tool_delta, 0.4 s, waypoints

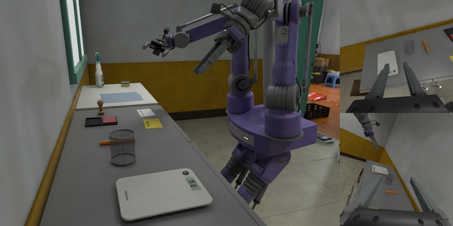R -70 67 1146, -13 12 -98, -93 -37 8, 80. L 85 93 706, -66 72 -22, -19 12 97, 40. Camera 1246, 0 30 95, 100 0 0

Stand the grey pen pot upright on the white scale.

R500500500 L514573630495514494500
